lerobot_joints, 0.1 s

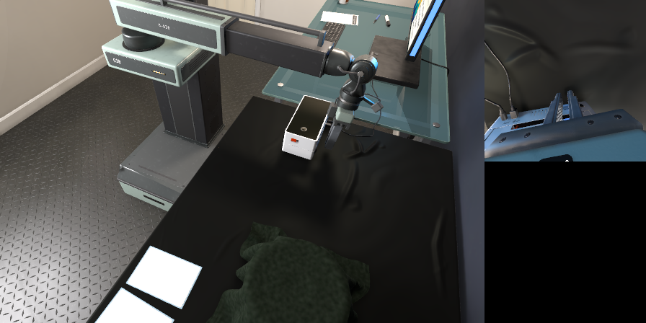R joints -87 291 -11 -94 -12, 145 789 31, 19 -8 -98, 97 16 17, 14. Torso joints 528. Camera 870 798 689, -60 -27 -75, -42 91 1
{"j1.pos": -86.7, "j2.pos": 290.9, "j3.pos": -11.2, "j4.pos": -94.0, "j5.pos": -12.4, "grip.pos": 13, "t1.pos": 528.4}

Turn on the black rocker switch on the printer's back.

{"j1.pos": -82.8, "j2.pos": 298.5, "j3.pos": -6.0, "j4.pos": -94.7, "j5.pos": -18.5, "grip.pos": 13, "t1.pos": 528.5}
